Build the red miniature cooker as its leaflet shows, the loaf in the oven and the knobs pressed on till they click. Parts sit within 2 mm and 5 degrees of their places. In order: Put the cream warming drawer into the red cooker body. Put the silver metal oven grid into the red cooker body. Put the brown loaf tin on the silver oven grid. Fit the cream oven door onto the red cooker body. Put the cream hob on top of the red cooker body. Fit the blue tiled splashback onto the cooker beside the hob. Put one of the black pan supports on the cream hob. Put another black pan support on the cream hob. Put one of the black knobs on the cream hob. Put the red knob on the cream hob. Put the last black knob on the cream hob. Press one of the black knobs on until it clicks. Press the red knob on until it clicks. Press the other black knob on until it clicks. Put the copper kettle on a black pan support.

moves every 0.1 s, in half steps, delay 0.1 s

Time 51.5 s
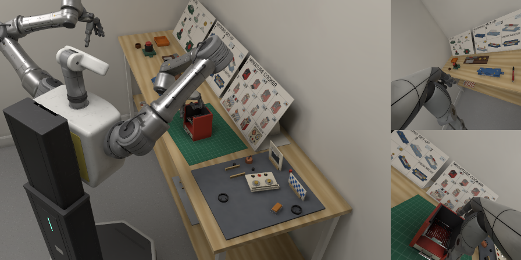C539 R505750590516598508590482539071t509490633i516608635m507547581r489544571e520648531 L390693649500600500469500405104t509510633i525388635m506387635r489387631e299677617

R522478467500504500500t501506501i500497500
R540480440500510500500t501509501i500494500
R556488419500516500500t501510500i500491500
R564496408500520500500t502510500i500490500e536498420
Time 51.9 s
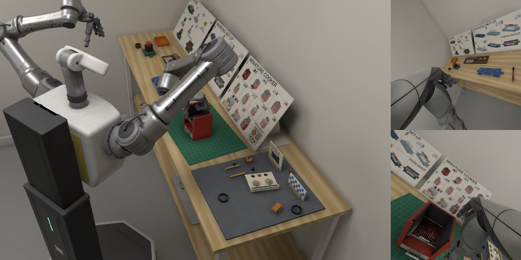C539 R512746581517598507592482534061t510498634i516603636m507547580r489544571e524646523 L390693649500600500469500405104t509510633i525388635m506387635r489387631e299677617

R568502404500522500500t502509500i500490500e533502419
R568506404498526501500t501509500i500490500e533508419
R568508404497530499500t502510500i500490500e532514420
R567510402497532499500t502510500i500490500e527520420
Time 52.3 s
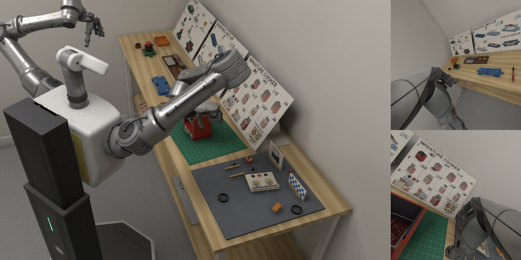C539 R527747561517598504597483517042t512510634i516590636m507547580r489544571e532646504 L390693649500600500469500405104t509510633i525388635m506387635r489387631e299677617

R566512404499532498500t502510500i500489500e532534412
R566514404499534498500t501509500i500495500e534546407
R568516404497534499500t500502500e530554403
R568516404497534499500t500501500i501493499m500500499e521554403
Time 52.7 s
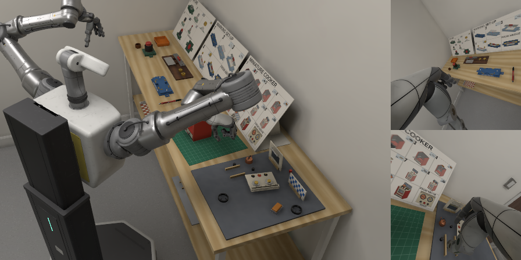C539 R542750540517598500598483493026t514521634i516580636m507547580r489544571e539654483 L390693649500600500469500405104t509510633i525388635m506387635r489387631e299677617

R566518404499536498500t500498500i500497500m500501500
R565520405499536498500t500502500e503548411
R566520404499534498500t500504500i500498500
R567522406499534498500t501503500i500501500
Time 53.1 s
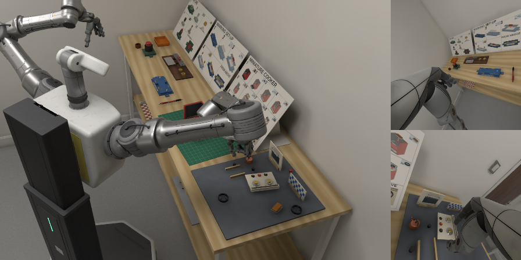C539 R556754520516599495593483468025t514521634i516577636m507547580r489544571e542665461 L390693649500600500469500405104t509510633i525388635m506387635r489387631e299677617

R567524406499532498500
R566524404497530499500
R565526405499528498500
R564530408499524498500
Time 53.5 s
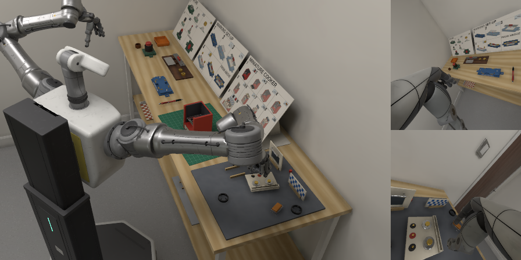C539 R572760499514599491583483447022t514524634i517578636m507548580r489544571e539673443 L390693649500600500469500405104t509510633i525388635m506387635r489387631e299677617

R563532411499522498500
R555532421499518498500
R545532438499512498500
R527528460499508498500
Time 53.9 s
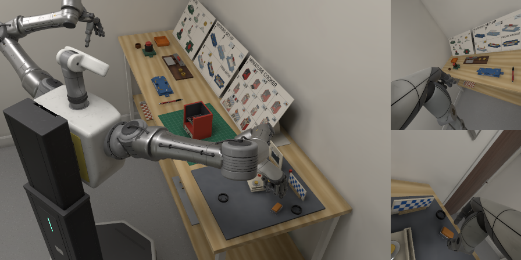C539 R585768481513598488574483435023t514524634i517578636m507548580r489544571e535678433 L390693649500600500469500405104t509510633i525388635m506387635r489387631e299677617

R513522478
R504510491
hold
R498498501
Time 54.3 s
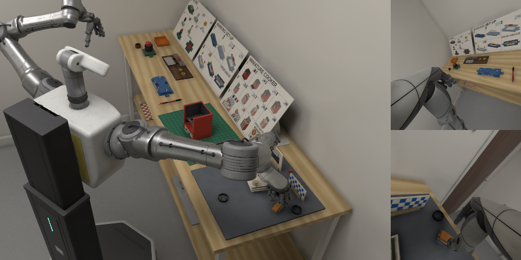C539 R588772477513598488573482434023t514524634i517578636m507548580r489544571e535679433 L390693649500600500469500405104t509510633i525388635m506387635r489387631e299677617

hold
R498500501
R497512499
R497526499
R497530499e514510515
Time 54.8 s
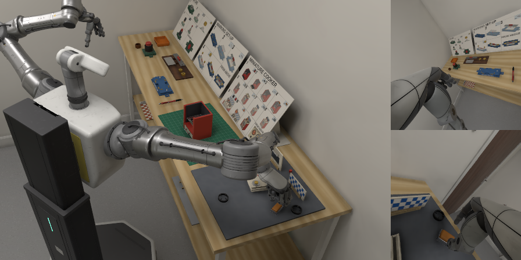C539 R588773477513598488573482434023t514524634i517578636m507548580r489544571e536679434 L390693649500600500469500405104t509510633i525388635m506387635r489387631e299677617

R498526501e512510510
R496522497e509504513
R497514499e507500514
R498506501
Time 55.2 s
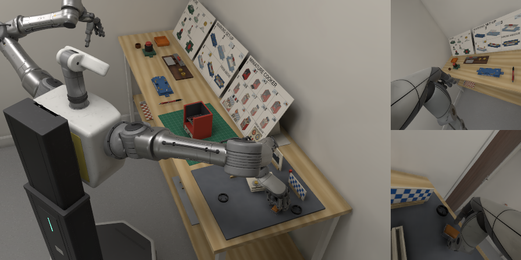C539 R587780477513598487573482434023t514524634i517578636m507548580r489544571e538680438 L390693649500600500469500405104t509510633i525388635m506387635r489387631e299677617

R497502499
hold
Rt500501500i499498500
Rt501504500i500494500
Rt501508500i500491500
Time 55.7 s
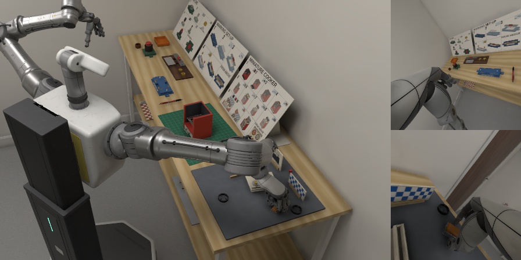C539 R587781477513598488573482434022t514524634i516577636m507548580r489544571e539680438 L390693649500600500469500405104t509510633i525388635m506387635r489387631e299677617

Rt502510500i500493499
Rt500504500i500494499
Rt500499500i500497500
Rt500503499i501493499m500499499r500500499
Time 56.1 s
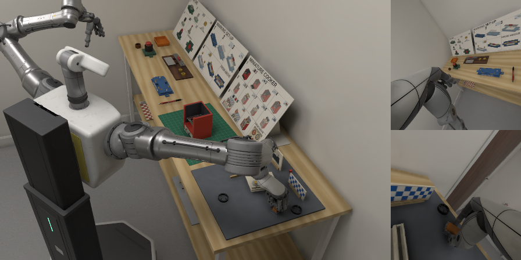C539 R587781477513598488573482434011t515531634i516570635m507548580r489544571e539680438 L390693649500600500469500405104t509510633i525388635m506387635r489387631e299677617

Rt500508497i501489497m500500496r500500497
R500496500t501510498
R500486500t501511497i502490497m500500496r500500497
R497474499t501511498m500500497r500500497
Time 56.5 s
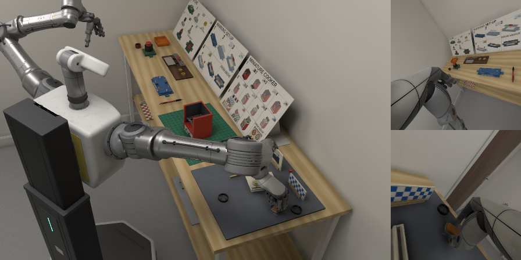C539 R588780477513598488573482434011t515530634i516568635m507548577r489544568e539680438 L390693649500600500469500405104t509510633i525388635m506387635r489387631e299677617

R497470499t501511498m500500497r500500497
R497472499t501511498m500500497r500500497
R497482499t501510497m500500497r500501497
Rt501510497m500500497r500501497
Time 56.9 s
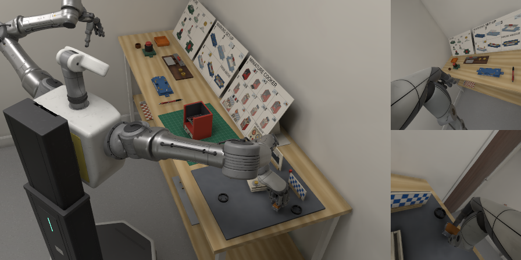C539 R587775477513598488573482434010t515531634i517568635m507548573r489544565e537679435 L390693649500600500469500405104t509510633i525388635m506387635r489387631e299677617

Rt501510497m500500497r500501497
hold
Rt501510498m500501497r500501498
hold
hold
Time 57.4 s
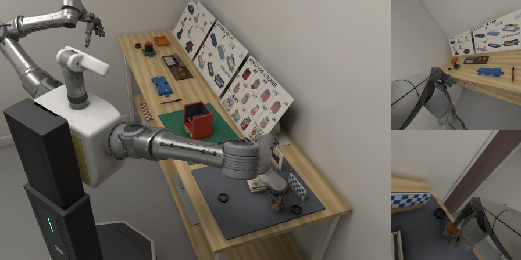C539 R587774477513598488573482434011t515531634i517568635m507548569r489545561e536679435 L390693649500600500469500405104t509510633i525388635m506387635r489387631e299677617

R496496502
hold
hold
hold
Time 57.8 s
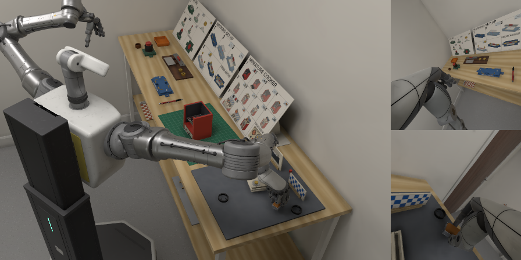C539 R587774477513598488573482434011t515531634i517568635m507549568r489546560e536679435 L390693649500600500469500405104t509510633i525388635m506387635r489387631e299677617

R492482511500498500500
R482464527500494500500
R465454551500490500500
R450450574500486500500
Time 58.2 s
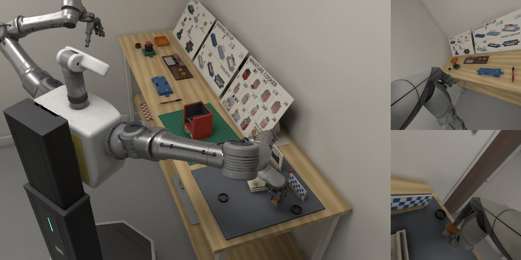C539 R586771480513598488574482435011t515531634i517568635m507549568r489546560e536679434 L390693649500600500469500405104t509510633i525388635m506387635r489387631e299677617

R442450589500482500500
R440454595500478500500
R439458597501474502500
R436462596501472502500e523476564
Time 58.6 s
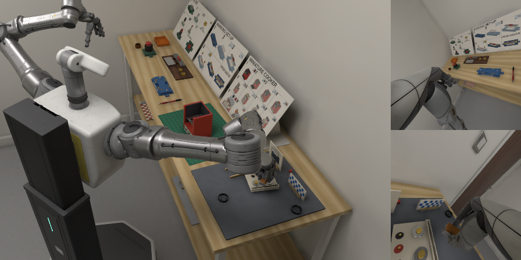C539 R574760499516598490582481446011t515531634i517568635m507549568r489546560e539677441 L390693649500600500469500405104t509510633i525388635m506387635r489387631e299677618

R436462596500470500500e522472576
R437464598500468500500e519472580
R437468598501468502500
R437468598501468502500
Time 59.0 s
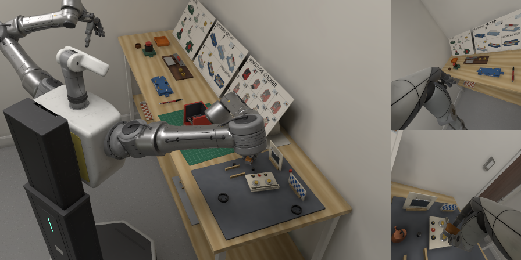C539 R560752520518598494592481466011t515531634i517568635m507549568r489546560e543671456 L390693649500600500469500405104t509510633i525388635m506387635r489387631e299677617

R438470596501466502500
R437470598501466502500
R437472598501466502500e498472590
R437476598500466500500e493472590
